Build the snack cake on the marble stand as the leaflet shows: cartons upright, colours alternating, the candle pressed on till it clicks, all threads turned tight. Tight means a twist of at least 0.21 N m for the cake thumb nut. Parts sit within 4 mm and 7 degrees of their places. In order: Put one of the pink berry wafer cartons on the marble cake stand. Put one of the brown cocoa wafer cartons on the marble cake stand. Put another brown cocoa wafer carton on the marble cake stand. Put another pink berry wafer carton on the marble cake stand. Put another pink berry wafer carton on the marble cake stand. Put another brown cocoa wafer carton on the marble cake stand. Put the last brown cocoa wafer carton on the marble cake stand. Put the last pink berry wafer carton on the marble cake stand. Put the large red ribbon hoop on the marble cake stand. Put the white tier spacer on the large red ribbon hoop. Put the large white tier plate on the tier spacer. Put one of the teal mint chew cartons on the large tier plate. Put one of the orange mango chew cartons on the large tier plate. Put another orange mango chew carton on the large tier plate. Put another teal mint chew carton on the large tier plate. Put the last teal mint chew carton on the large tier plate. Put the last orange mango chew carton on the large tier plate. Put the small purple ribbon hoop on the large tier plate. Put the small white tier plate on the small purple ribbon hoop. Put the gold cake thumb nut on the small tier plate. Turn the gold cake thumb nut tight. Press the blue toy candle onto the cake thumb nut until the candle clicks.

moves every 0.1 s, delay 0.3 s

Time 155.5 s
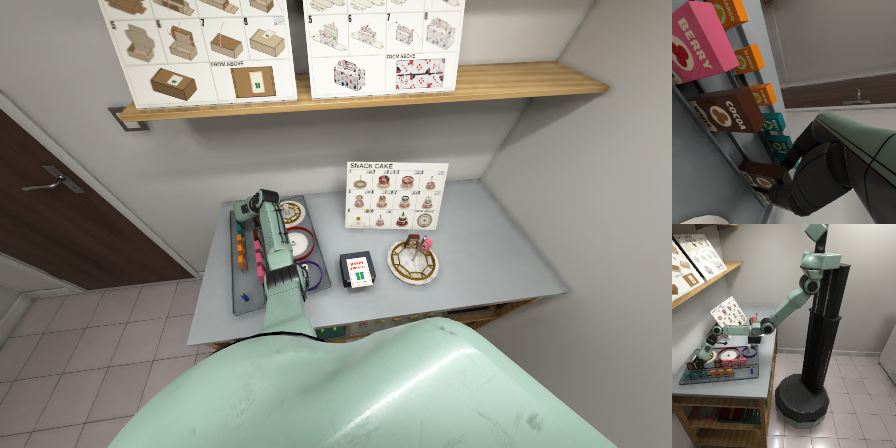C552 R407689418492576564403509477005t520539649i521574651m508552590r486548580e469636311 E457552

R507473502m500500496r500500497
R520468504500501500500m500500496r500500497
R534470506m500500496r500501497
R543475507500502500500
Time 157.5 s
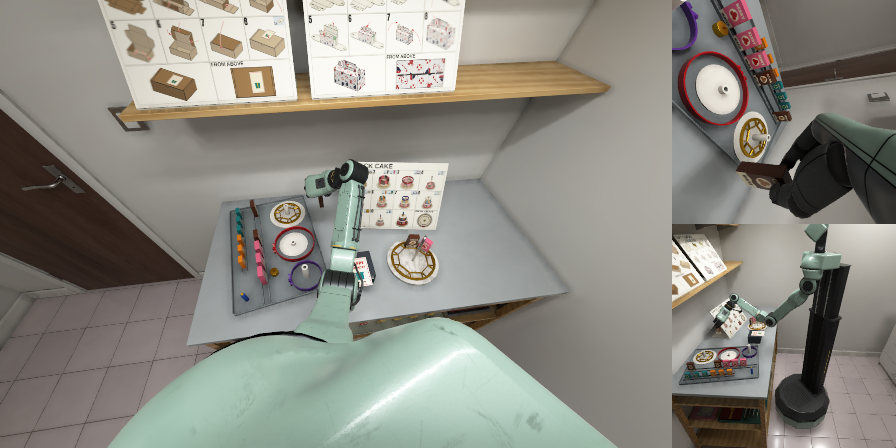C552 R487656419499576565401507490004t520540648i522573650m508554576r486552568e504640310 E457552

R549494487499503500500
R548495485499503500500
R548496484500503500500
R548497483500503500500
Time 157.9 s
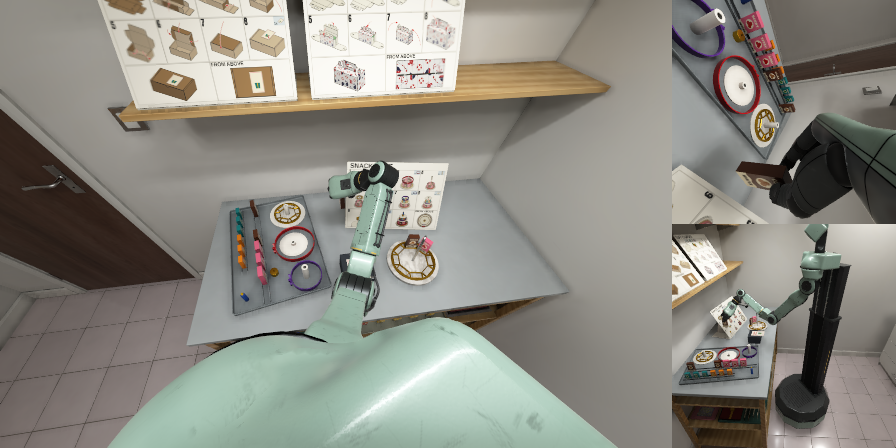C552 R509653414502576565400508495004t520540648i522573650m508554576r486552568e514640308 E457552

R547497482
R547497481499503500500
R546498480499503500500t502509497
R546499478500503500500
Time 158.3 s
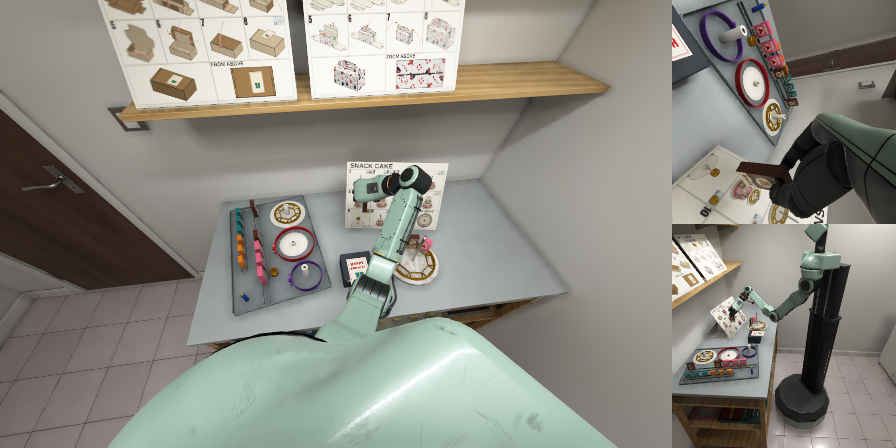C552 R531651407505576565400507499004t520540648i522573650m508554576r486552568e523639305 E457552

R545499477500503500500
R544500476500503500500
R544502475499503500500
R543504474499503499500
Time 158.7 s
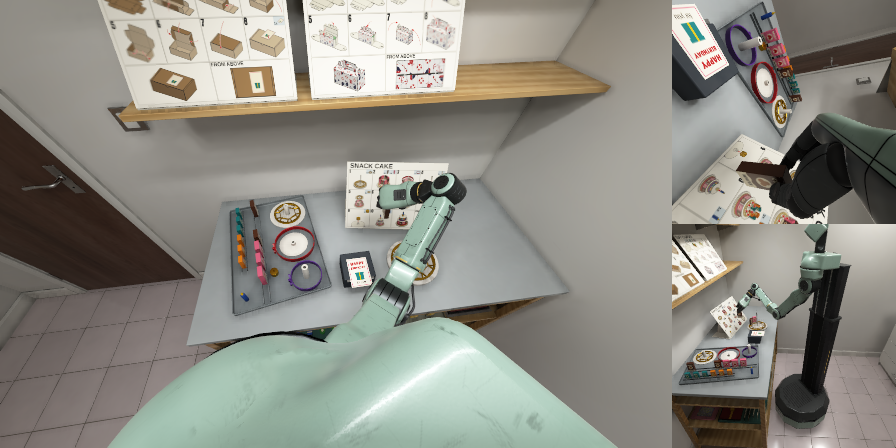C552 R552650398507576565400506503004t520540648i522573650m508554576r486552568e533637301 E457552

R543505473500503499500
R542506471500502500500
R540509470499502500500
R537513471499503500500
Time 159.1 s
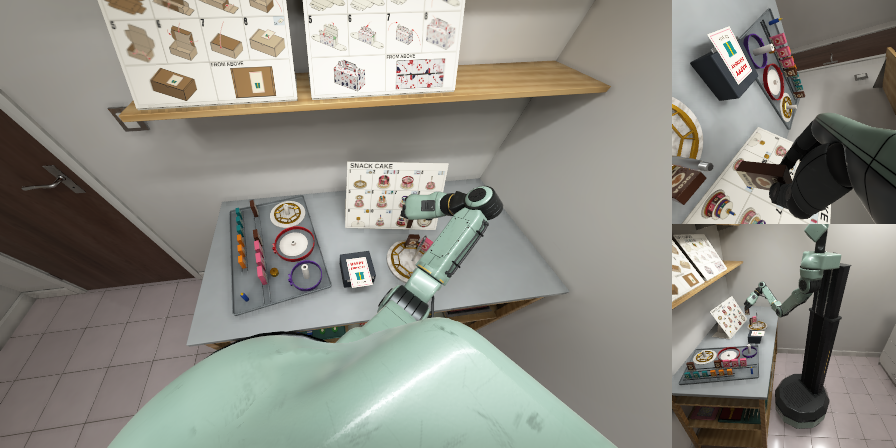C552 R572651387509576564400506507004t520540648i522573650m508554576r486552568e542636295 E457552

R532517473500503500500
R524522479
R515524486
R507515493499501499500
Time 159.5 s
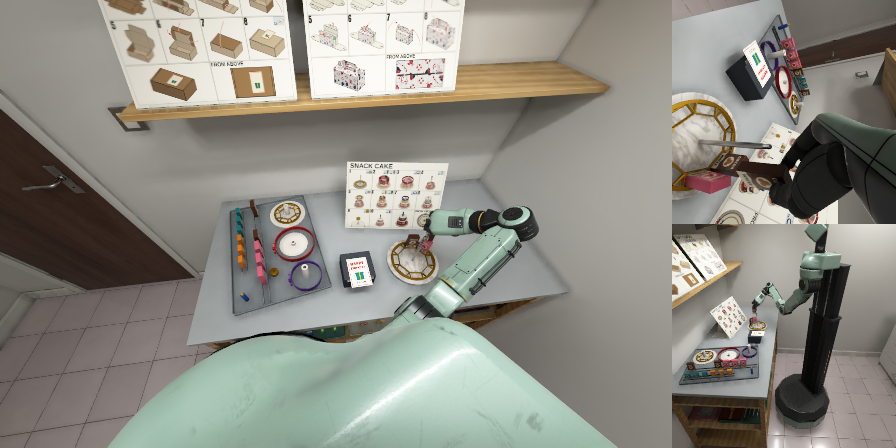C552 R590655374511576564401506510004t520540648i522573650m508554576r486552568e550634289 E457552

R501505498
hold
hold
hold
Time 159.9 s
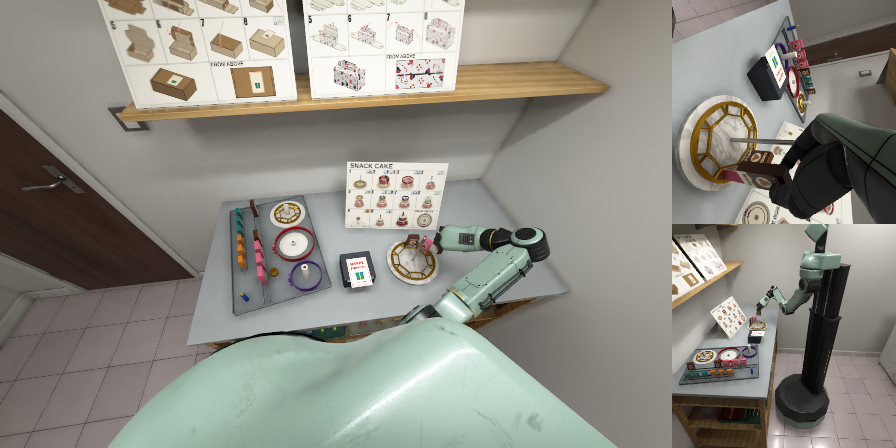C552 R597664367512576564401506512004t520540648i522573650m508554576r486552568e552635284 E457552

hold
R501517500501497503500
R502533500501495505500
R502536500501496503500
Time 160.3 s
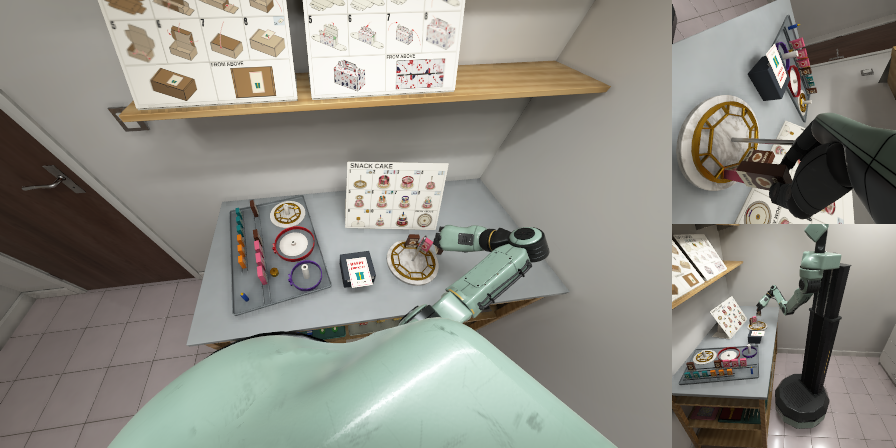C552 R597664367513576563401507512004t520540648i522573650m508554576r486552568e552635284 E457552

R501532500
R500525499500500500500
R499519499
R500514499
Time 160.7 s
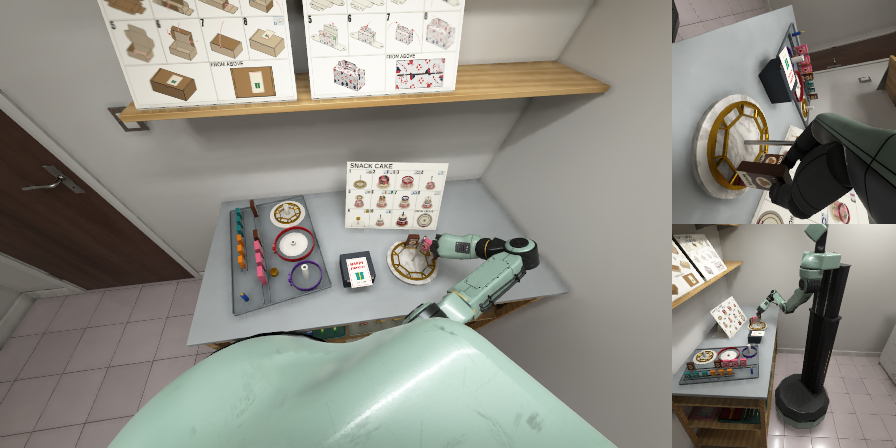C552 R597677367505576565400501507004t520541648i522573650m508554576r486552568e553633285 E457552

R500510500
R500505500
hold
hold
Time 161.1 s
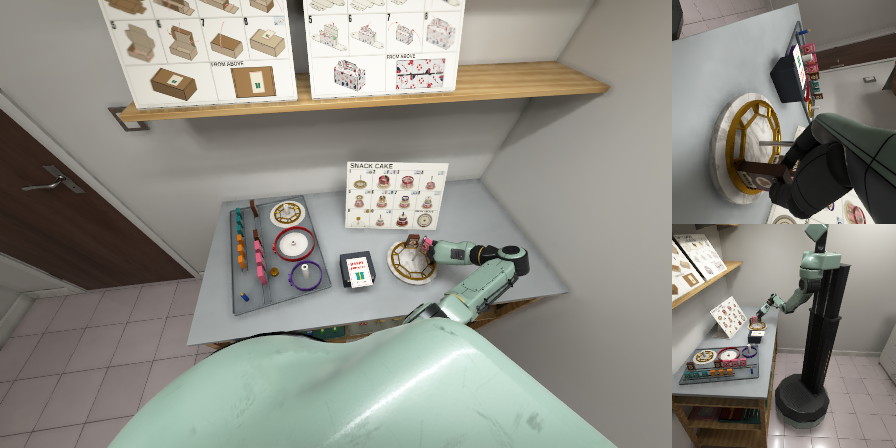C552 R598685367505576565400501507004t520541648i522573650m508554576r486552568e554633285 E457552

Rt501504499i500495498
Rt501500500i500500501
Rt500499500i500501500
hold
Rt500499500i500501499
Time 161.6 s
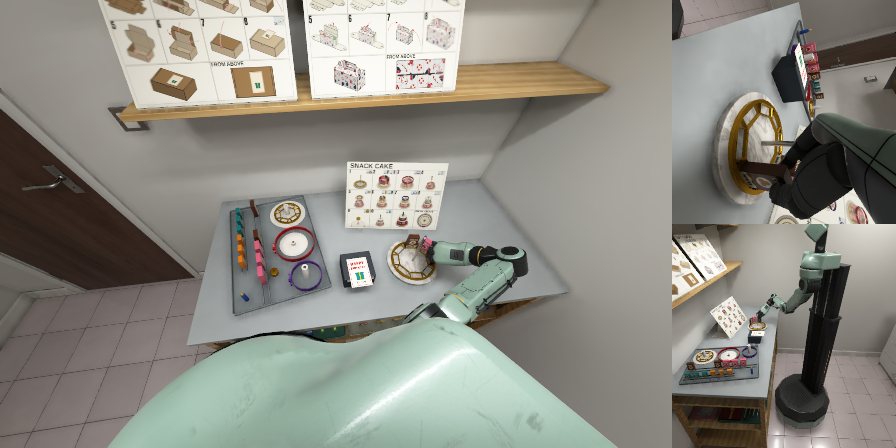C552 R598686367506576565400501507004t520540648i521573650m508554576r486552568e554633285 E457552

Rt500499500
Rt501497500i500503500
Rt500497500
Rm500499505r500498504
Rt499498500i499501500m500498508r500499506
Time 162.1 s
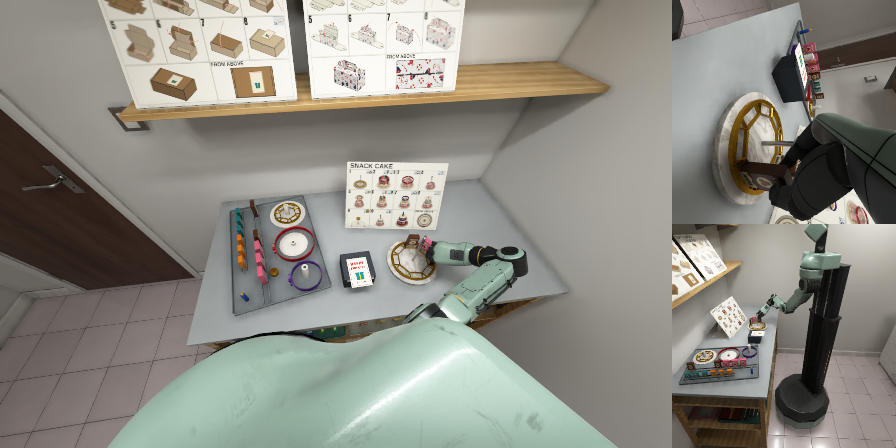C552 R598686367506576565400501507007t520538648i522575650m508554576r486552568e554633285 E457552

Ri499501500m500498509r500499506
Rm500500506r500499506
Rt500499501m500501505r500498505
Rm500500503r500498504
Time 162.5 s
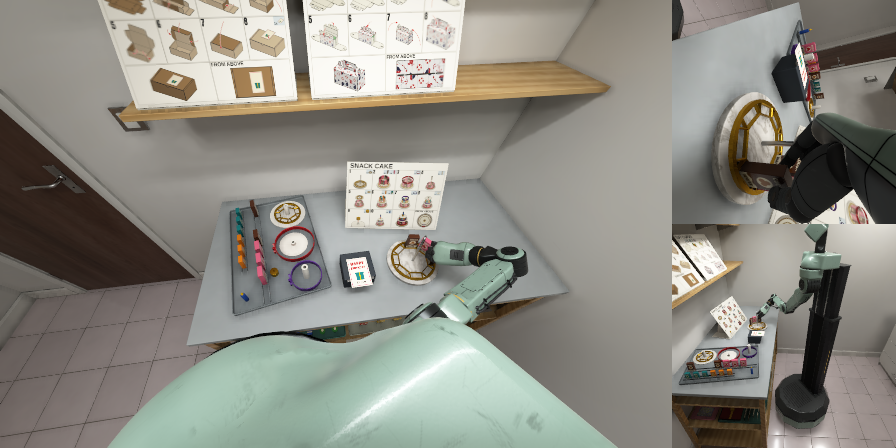C552 R598686367506576565400501507011t520535648i521578650m508553581r486551571e554633285 E457552

Rm500500503r500499503
R500492500
R500477500
R500463500
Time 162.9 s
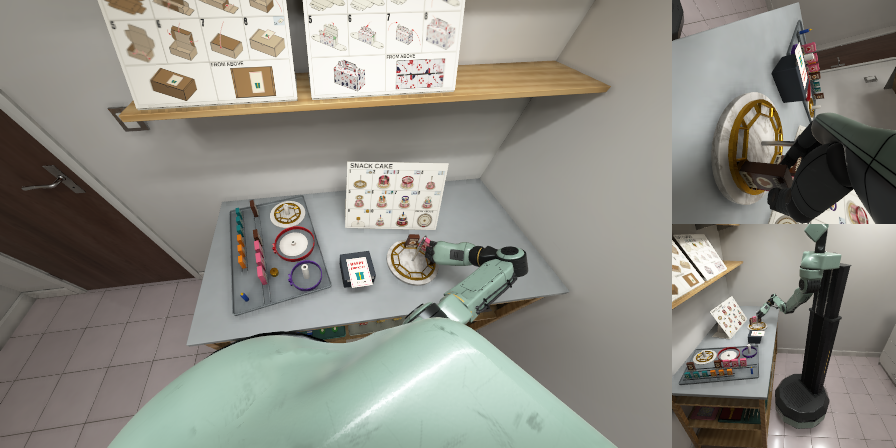C552 R598686367506576565400501507013t520534649i521579650m508552588r486549578e554633285 E457552

R500455500
R498451502
R494451506
R484459513499498501500
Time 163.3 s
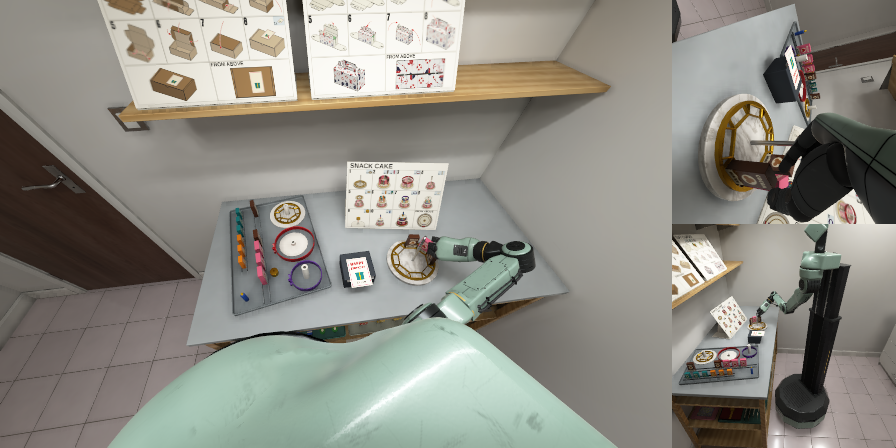C552 R598677367506576565400502507013t520534649i521579650m508552589r486548580e554634285 E457552

R470473521498496501500
R460484526498496501500
R455492526498496500500
R453498522497496500500
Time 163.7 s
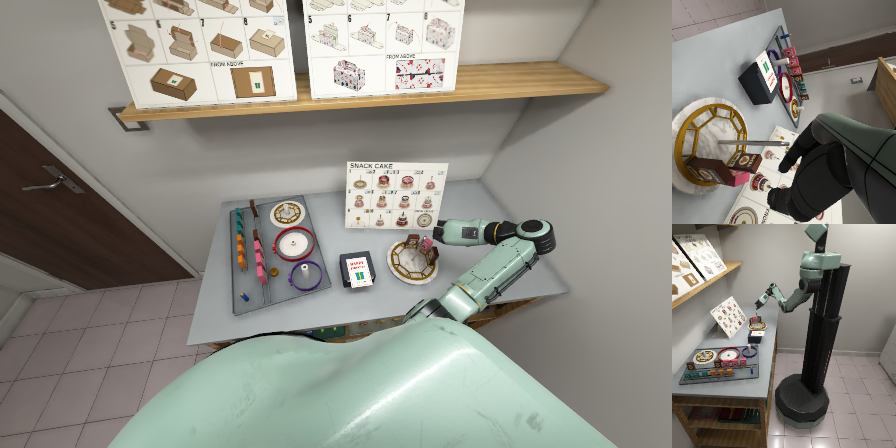C552 R594656370505576564400502506013t520534649i521579650m508552589r486548580e554631288 E457552

R452501519497496501500
R452503516498495501500
R451505513498495501500
R450506510497495501500
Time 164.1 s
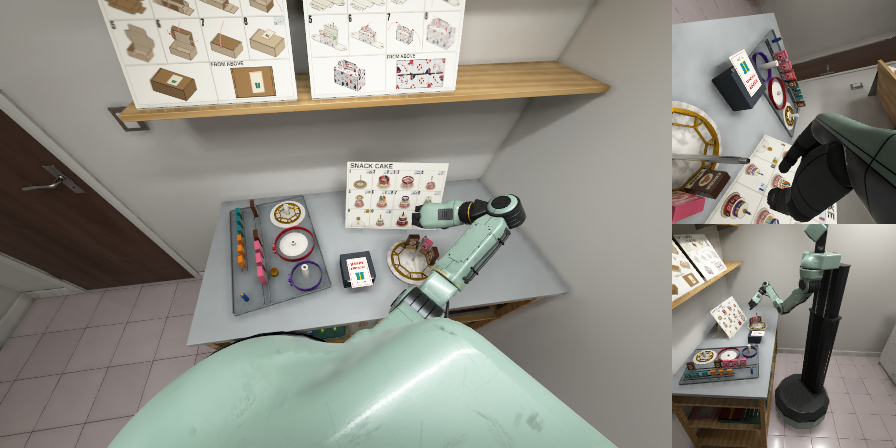C552 R575652380502579561400502500013t520534649i521579650m508552589r486548580e546633294 E457552

R449507507497496500500
R449508505498496500500
R449509502498495501500
R450510500498495501500
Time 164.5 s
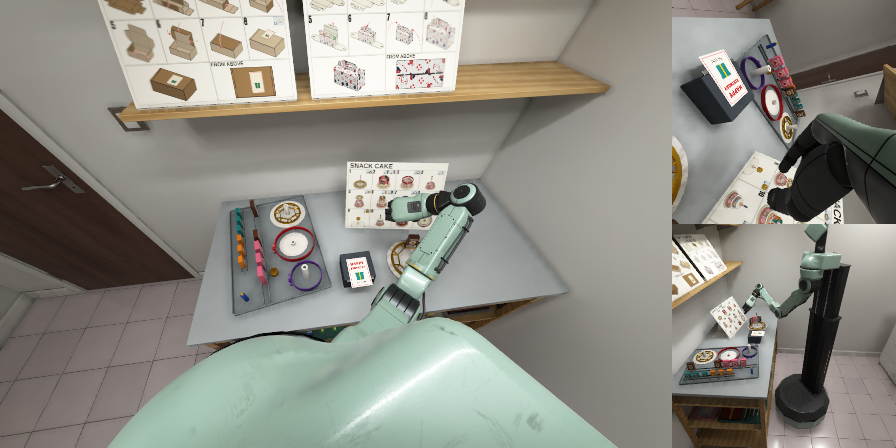C552 R553654386497582557400501493013t520534649i521579650m508552589r486548580e536638298 E457552

R451510498498496500500
R450510495497496500500
R450510493497496501500
R450511492498496501500
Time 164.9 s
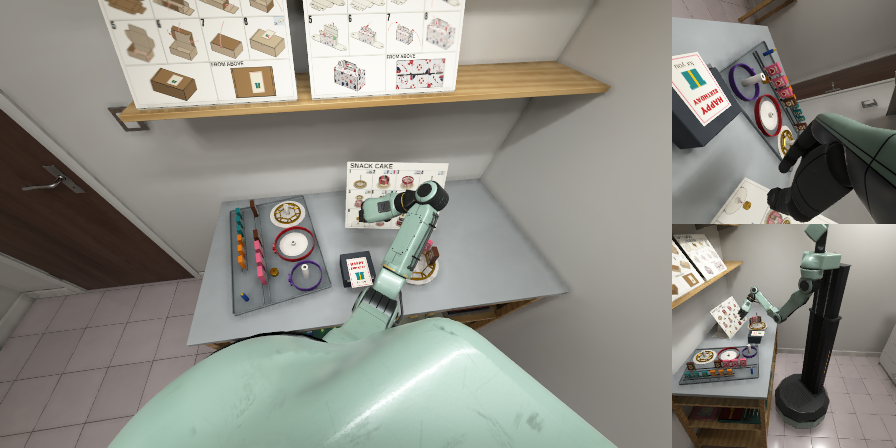C552 R530658387494584554401501487013t520534649i521579650m508552589r486548580e524644298 E457552

R451511490498496500500
R451510488498496500500
R451510487498497501500
R452511487498497501500
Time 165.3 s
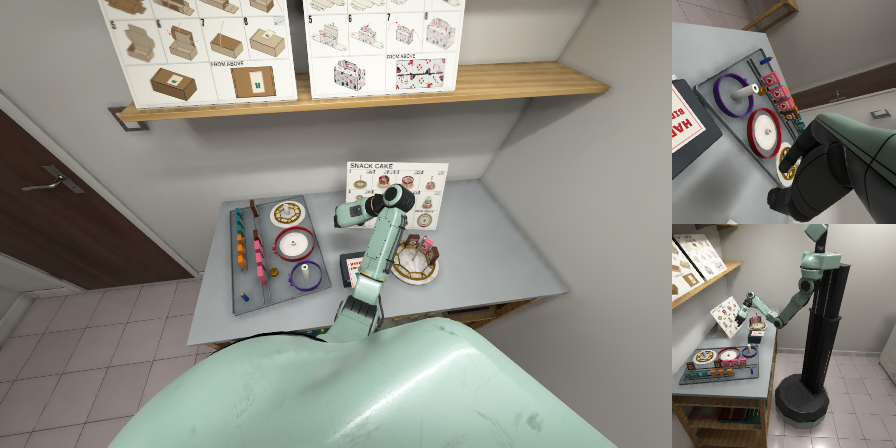C552 R508663385491586550402501481013t520534649i521579650m508552589r486548580e513649294 E457552

R452511486498497500500
R452510485498497500500
R452510484498497500500
R452510483499497501500
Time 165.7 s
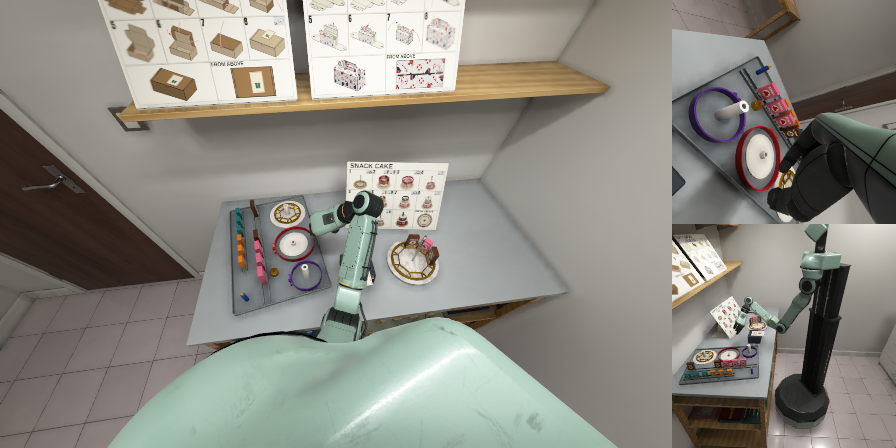C552 R486668379489588547403501477013t520534649i521579650m508552589r486548580e503654289 E457552

R452510483499497501500
R452509484499497500500
R452509484499498500500
R452508485499498501500
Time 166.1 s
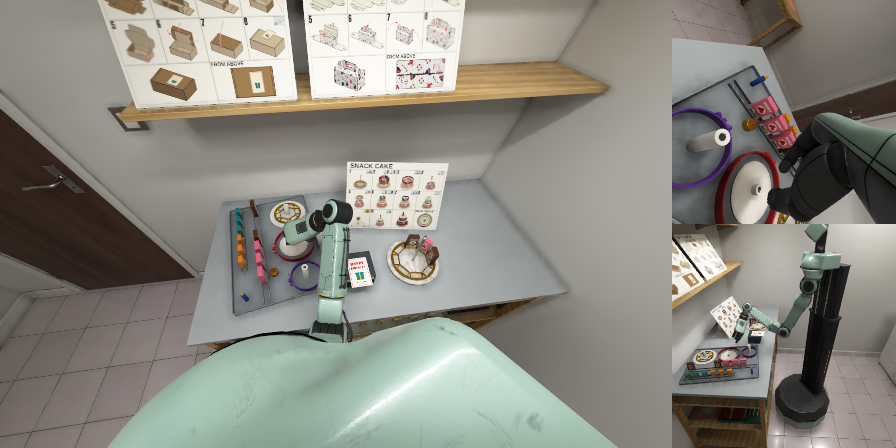C552 R464673372488589544404501473013t520534649i521579650m508552589r486548580e495657282 E457552

R454507488
R457506491499499501500
R462505493
R473503496
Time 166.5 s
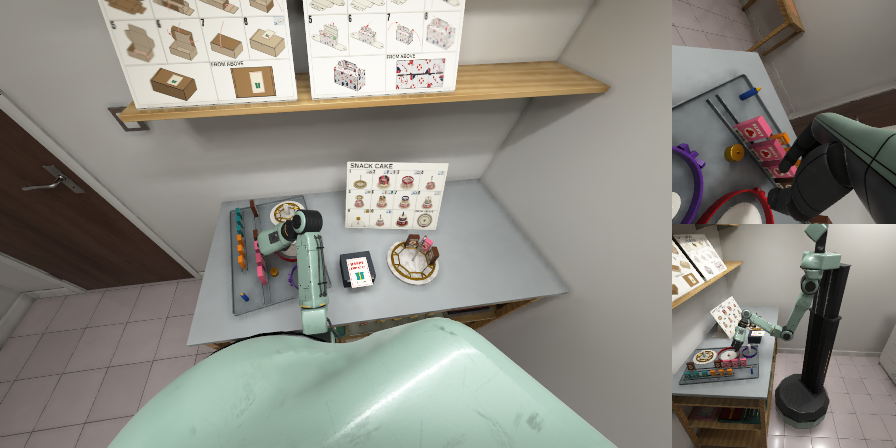C552 R443677364487590542405501470013t520534649i521579650m508552589r486548580e488659277 E457552

R488502499
hold
hold
hold
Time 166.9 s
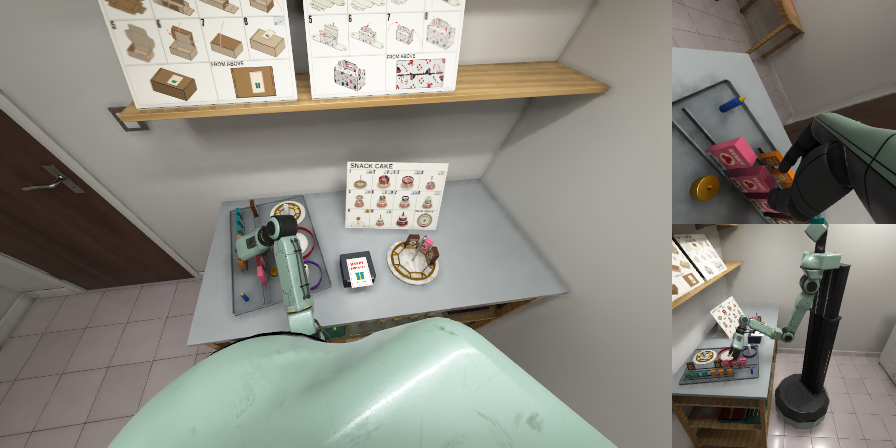C552 R426679361487590541405501469013t520534649i521579650m508552589r486548580e484659276 E457552

hold
hold
R500499501
hold
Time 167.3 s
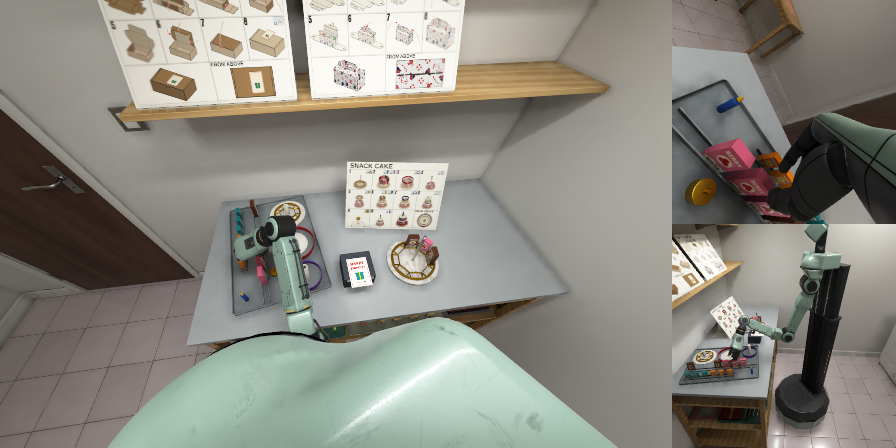C552 R426679361486590541405500469013t520534649i521579650m508552589r486548580e483659276 E457552

hold
hold
R500512500
R500523499501500500500
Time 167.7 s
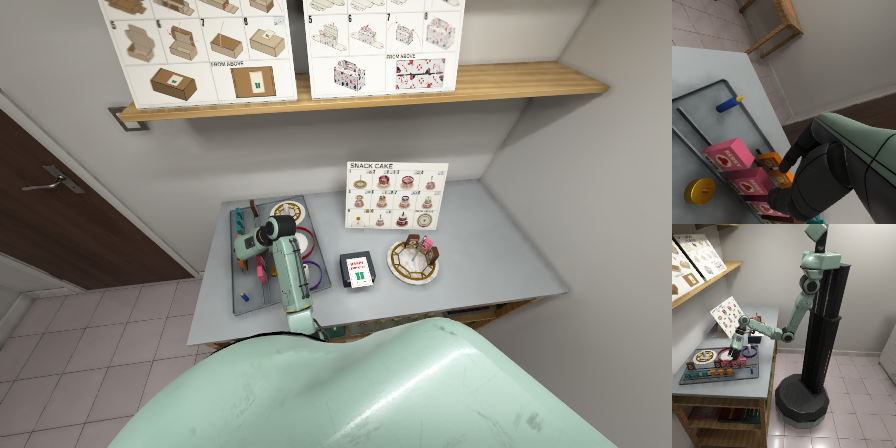C552 R426679361486590541405500469013t520534649i521579650m508552589r486548580e483659276 E457552

R500523499
R500516499
R500508500
hold
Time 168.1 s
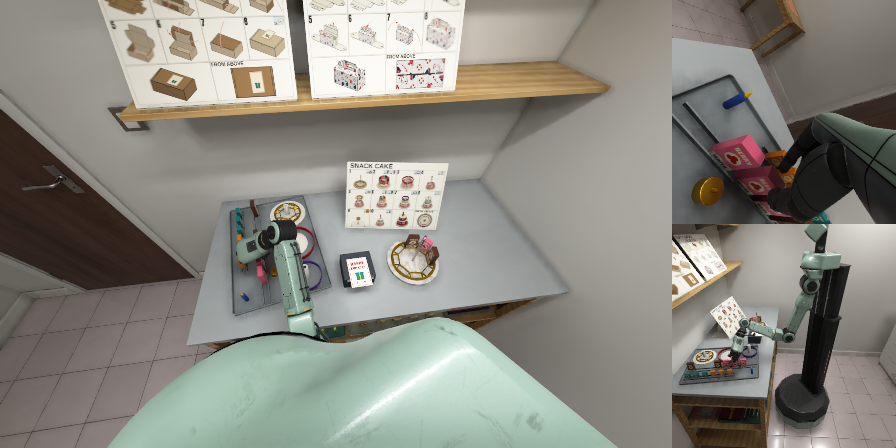C552 R426686361486590542405500469013t520534649i521579650m508552589r486548580e484660274 E457552

hold
Rt500503500i500499500
Rt500506500i500496500
hold
Rt499506500i500495500
Rt500505500i501495500
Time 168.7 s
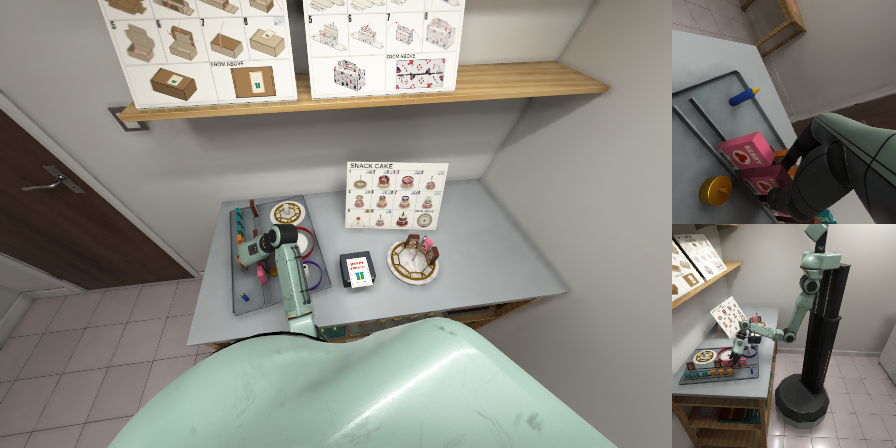C552 R426689361486590542405500469012t520535649i521579650m508552589r486548580e484660273 E457552

Rt500501499i500499499
Rt501505498i501496498m500500499r500500499
Rt501509497i501492498m500499496r500500496
R501498500t501510497i501490498
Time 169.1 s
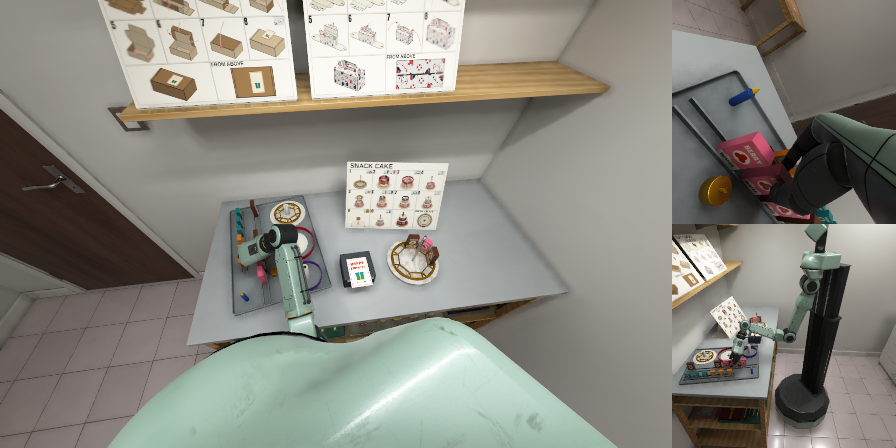C552 R426689361486590542405500469004t519540649i521574651m508552590r486548580e484660272 E457552

R505487500500501500500m500500496r500500496
R511476501500502500500t501510497m500500496r500500497
R524474503500506500500m500500496r500500497
R538477505499509500500m500500496r500501497
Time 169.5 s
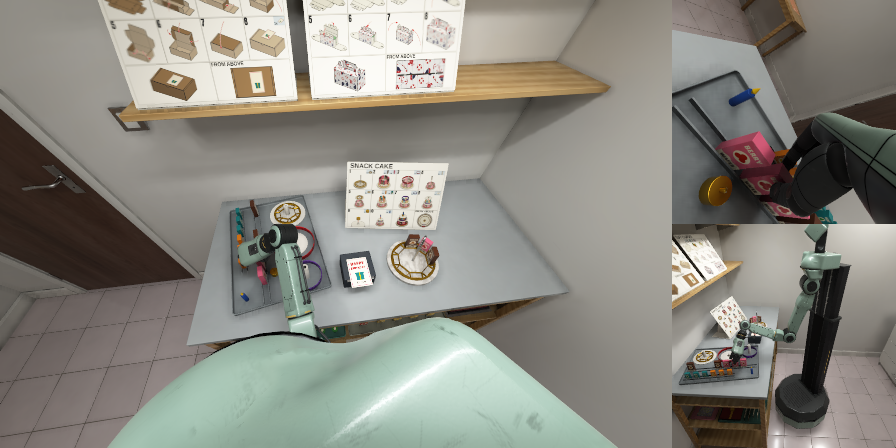C552 R426688361486590542405500469002t520541648i521574650m508552586r486548576e485660272 E457552

R546482506499510500500
R548486507500511500500m500500496r500501497
R549488507500512499500
R549489507499512499500i502490497m500501497r500501497
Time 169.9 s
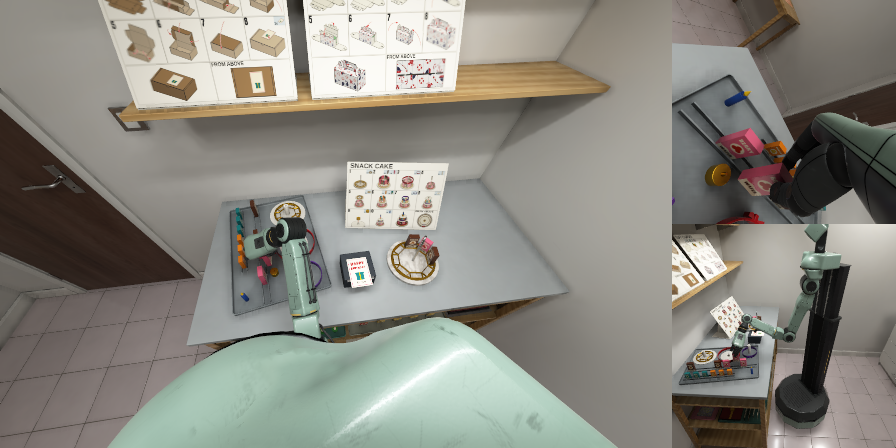C552 R437678363489590543403500477002t520542648i521574650m508552581r486549573e487660273 E457552

R549490507500512500500
R550491507500512500500
R550492507500512499500m500501499r500501499
R550492508500513499500
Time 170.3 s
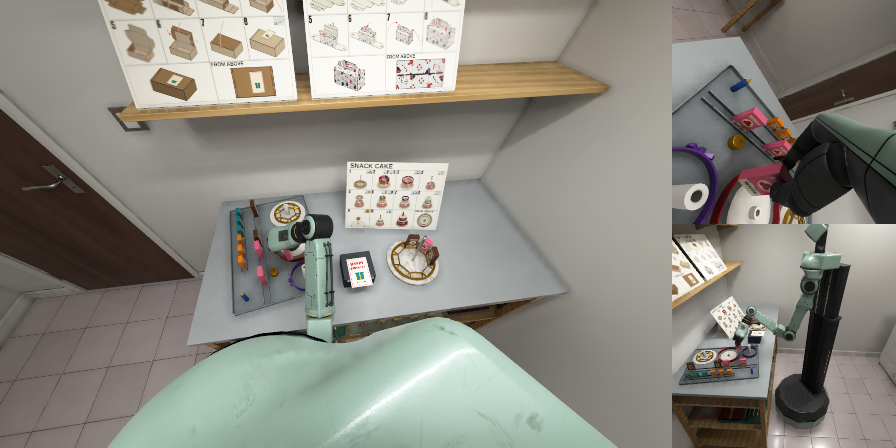C552 R458672366496590544400499494002t520542648i521574650m509552577r486550569e492660272 E457552

R550492507500513499500
R550493507500512499500
R550494507500512500500
R550494508500512500500
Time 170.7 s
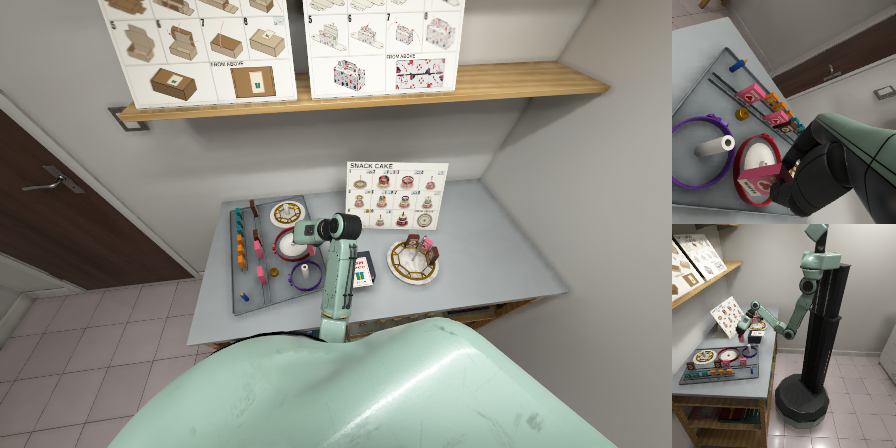C552 R481668369504590544401498512003t520541648i522573650m509554576r486551568e497660272 E457552

R550494508500512499500
R550495507500512499500
R550495507500512499500
R550495507500512499500
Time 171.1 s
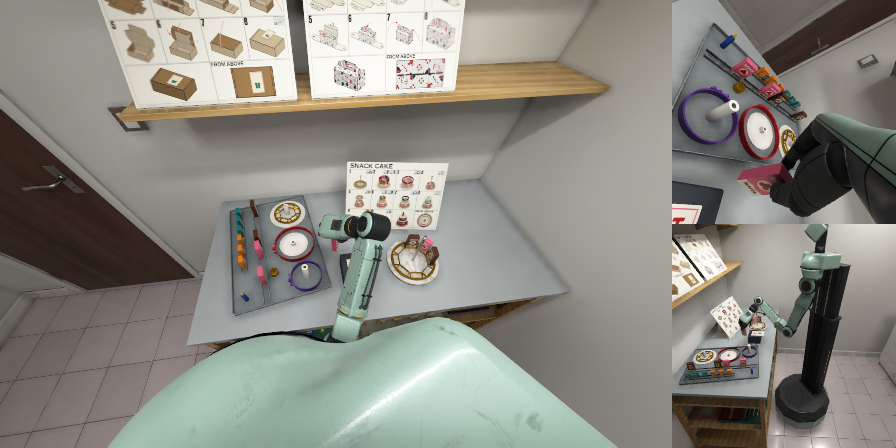C552 R503665372511590543405498530003t520541648i522573650m509554576r486551567e503659275 E457552

R550496508500513500500
R550497507500513500500
R551497507500512499500
R550497507500512499500
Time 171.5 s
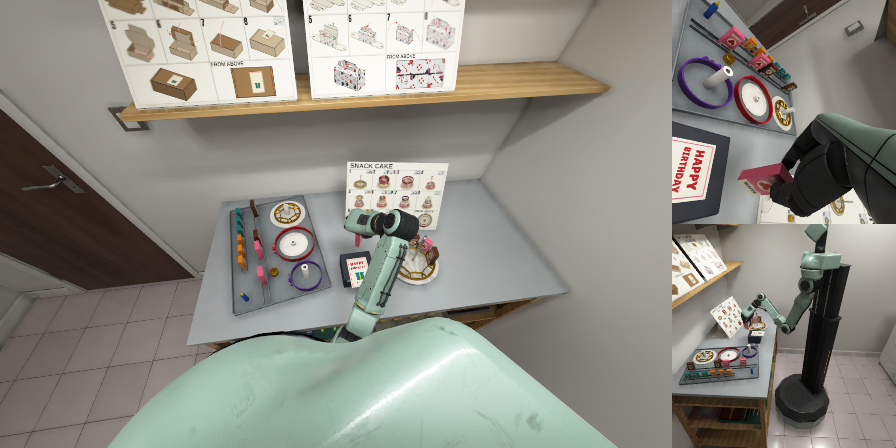C552 R526663375519590540412498547003t520541648i522573650m509554576r486551567e511657278 E457552

R548499507500512499500
R546500507501511499500
R539504506501509500500
R531506505500508500500
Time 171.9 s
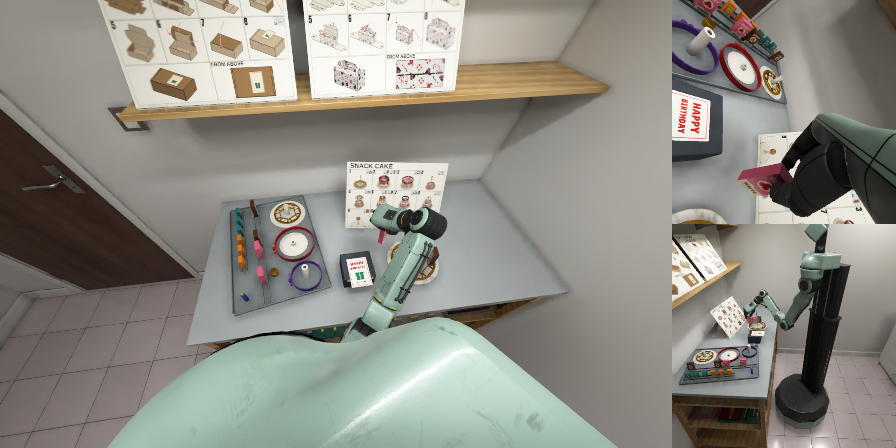C552 R549662378525590535422497563003t520541648i522573650m509554576r486551567e519653282 E457552

R517504503500505499500t502509498i501490497
hold
R499501500
hold
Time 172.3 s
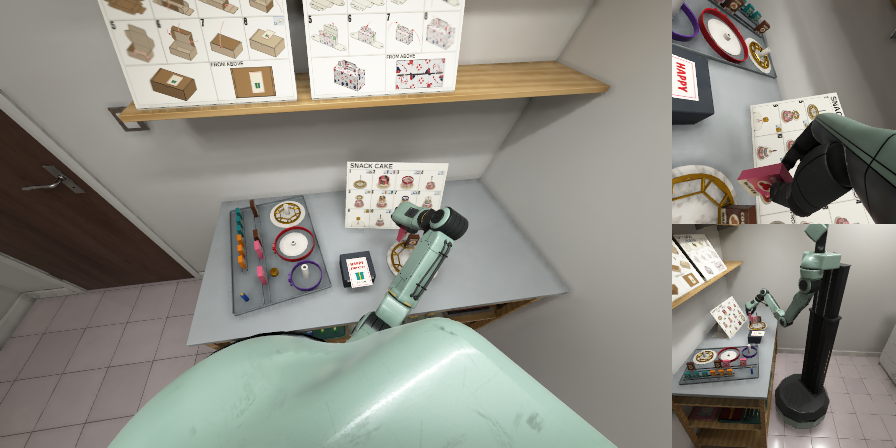C552 R566663381529590531432497573003t520541648i522573650m509554576r486551567e525650285 E457552

R499503499
R500517498502498500500
R501532497503497501500
R501536498
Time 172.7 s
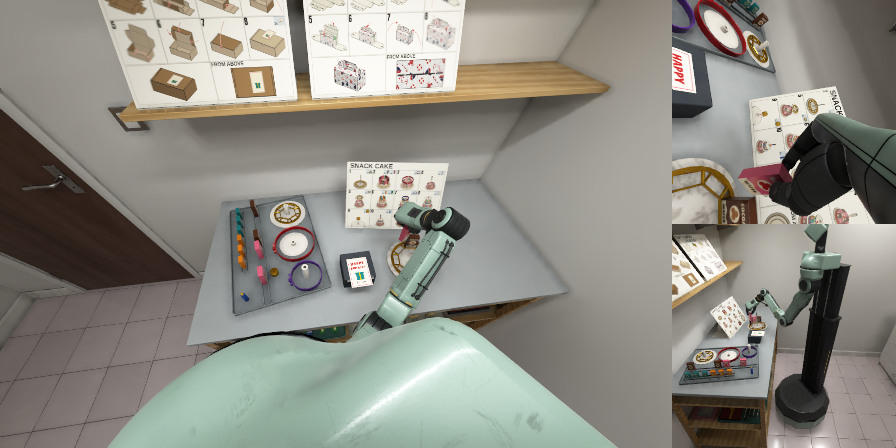C552 R568664381531590531433497574003t520541649i521573650m509554576r486551567e526650285 E457552

R500533499
R500526500
R500520500
R500514499
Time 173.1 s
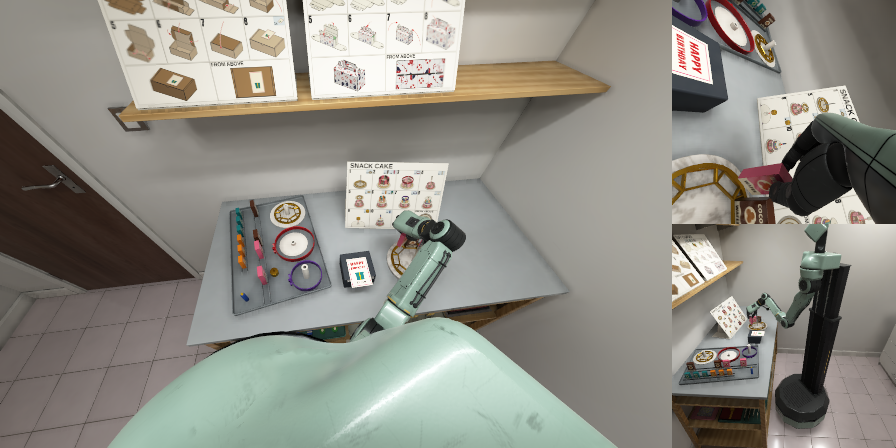C552 R568675380529589534431495572003t520541649i521573650m509554576r486551567e523653281 E457552

R500510499
R500505500
hold
hold
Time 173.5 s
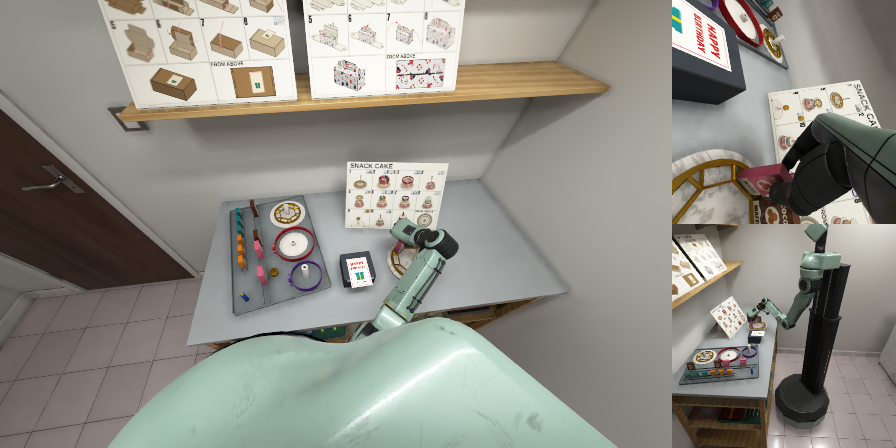C552 R568685380529589534431495572003t520541649i521573650m509554576r486551567e522654278 E457552

Rt501507498i501493498
Rt500502499i500498499
Rt500499500i500501500
hold
Rt500499500
Ri500501500
Rt500497500i499503500
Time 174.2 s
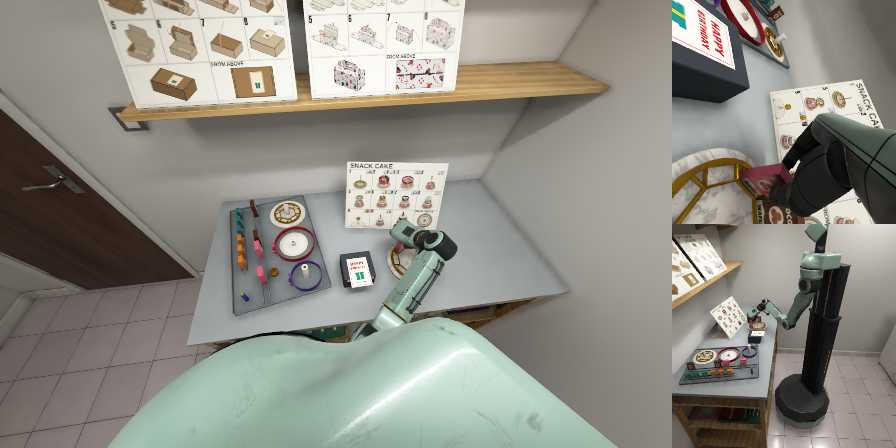C552 R568686380529589534431495572005t520540649i521575650m509554576r486551567e522654278 E457552

Rt500494500i499506500m500499503r500499503
Ri499504500m500500505r500498507
Rt500497500i500501500m500497506r500497508
Rm499499508r500499507
Rm499501505r500500505
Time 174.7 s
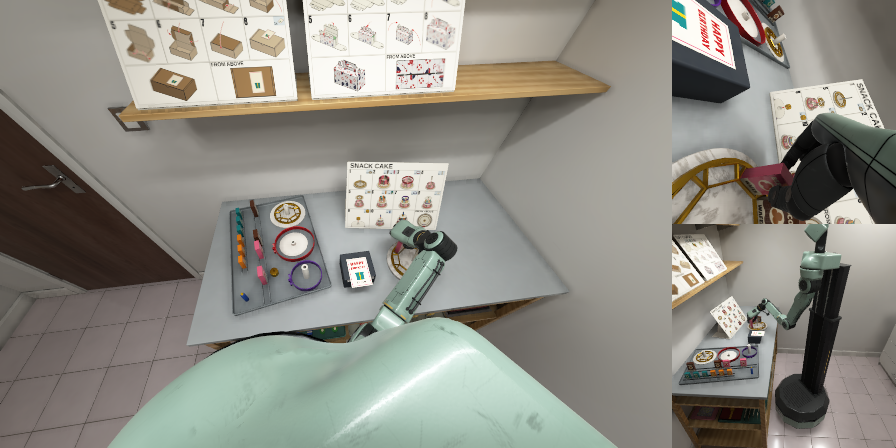C552 R568686380529589534431495572012t520535649i520579650m509553578r486551569e521654278 E457552

Ri500499500m500501505r500500503
Rm500500503
Rm500500503r500500501
hold
